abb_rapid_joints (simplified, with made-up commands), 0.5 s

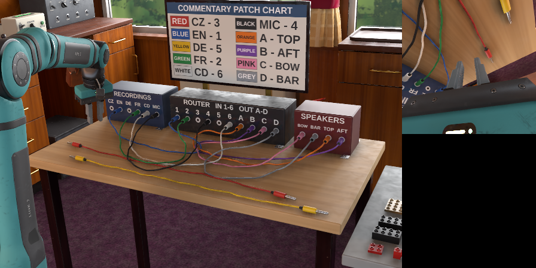R joints -37 2 102 9 66 -48, 560 414 98, 4 22 -98, -99 14 -1, 24. Camera -293 -977 648, 64 68 -36, 71 -70 -5
MoveAbsJ [-36.7,2.1,102.4,9.4,66.4,-48.2], v10, fine, tool0;
g_MoveTo 23.7;

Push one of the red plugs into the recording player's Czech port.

MoveAbsJ [-42.0,3.1,102.9,11.8,67.7,-62.1], v150, fine, tool0;
